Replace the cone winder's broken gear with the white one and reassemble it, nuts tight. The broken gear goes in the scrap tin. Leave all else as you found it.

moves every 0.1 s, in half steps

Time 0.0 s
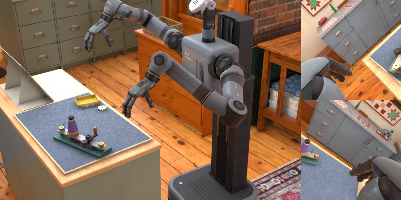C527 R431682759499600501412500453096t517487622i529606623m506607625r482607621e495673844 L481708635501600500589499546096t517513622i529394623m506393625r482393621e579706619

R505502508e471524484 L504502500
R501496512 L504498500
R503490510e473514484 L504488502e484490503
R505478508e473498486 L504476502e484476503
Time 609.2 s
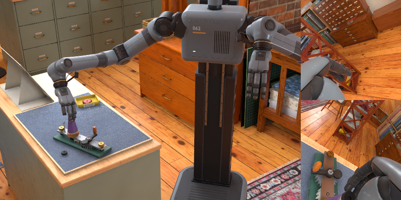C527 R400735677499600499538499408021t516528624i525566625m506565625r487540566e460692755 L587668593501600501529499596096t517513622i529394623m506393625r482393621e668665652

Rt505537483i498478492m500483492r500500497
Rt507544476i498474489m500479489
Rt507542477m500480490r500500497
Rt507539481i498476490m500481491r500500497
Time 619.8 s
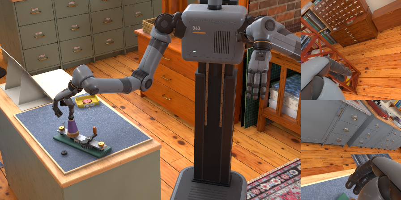C527 R396726664500600499403500523037t517520624i526573625m506573625r487541566e485711717 L587668593501600501529499596096t517513622i529394623m506393625r482393621e668665652

R493510464498430500500
R493512466498428500500
R493518466498430500500
R491524469498432500500
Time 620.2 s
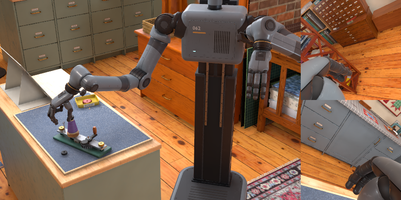C527 R394728657499600500403499476037t517520624i526573625m506573625r487541566e482711724 L587668593501600501529499596096t517513622i529394623m506393625r482393621e668665652

R494544474498442500500
R496564480498456500500
R499580490498476498500
R500588498498492498500
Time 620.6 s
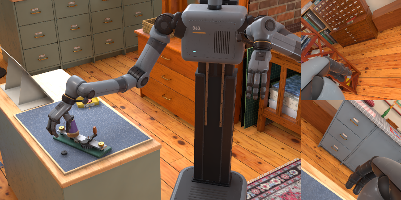C527 R392743652500600499416499445037t517520624i526573625m506573625r487541566e480711727 L587668593501600501529499596096t517513622i529394623m506393625r482393621e668665652

R502590502
R504582504
R504564504
R502544504
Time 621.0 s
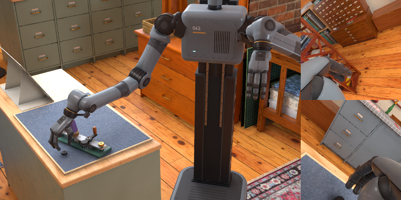C527 R392759652500600499416500445037t517520624i526573625m506573625r487541566e482712727 L587668593501600501529499596096t517513622i529394623m506393625r482393621e668665652

R502522504
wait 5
R502500502
hold
hold
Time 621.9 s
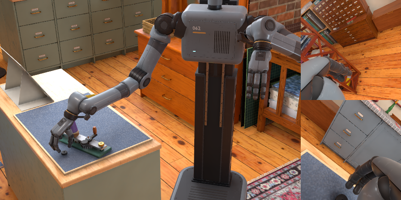C527 R392761652500600499416499445037t517520624i526573625m506573625r487541566e482712727 L587668593501600501529499596096t517513622i529394623m506393625r482393621e668665652

R502510498
R502520496
R502522500
R502520502
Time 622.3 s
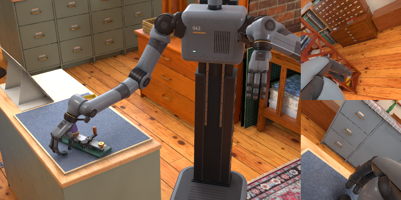C527 R392764651500600499416499445037t517520624i526573625m506573625r487541566e482712726 L587668593501600501529499596096t517513622i529394623m506393625r482393621e668665652

R504512502
R504504504
hold
hold
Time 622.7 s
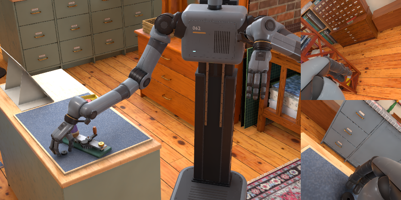C527 R392766651500600499416499445037t517520624i526573625m506573625r487541566e482712726 L587668593501600501529499596096t517513622i529394623m506393625r482393621e668665652

R502500502
R502502502
R504504502498498500500
R504504502
R502504504
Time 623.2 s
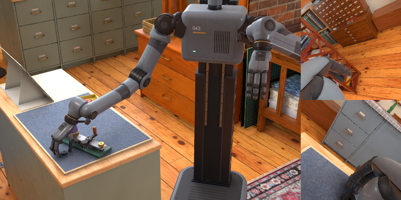C527 R392766651500600498417499445037t517520624i526573625m506573625r487541566e482712726 L587668593501600501529499596096t517513622i529394623m506393625r482393621e668665652

R502504502
R502504502
R502498504 L502502504
Ri500501499
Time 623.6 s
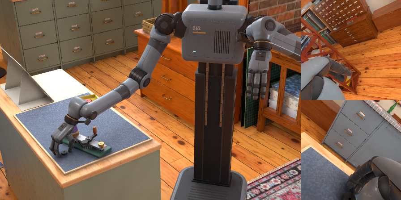C527 R392766651500600498417499445037t517519624i526573625m506573625r487541566e482712726 L587668593501600501529499596096t517513622i529394623m506393625r482393621e668665652

R502500502
Ri500501500
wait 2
Rt500501500i500499500m500499500
Rt500505500i499494500m500495500
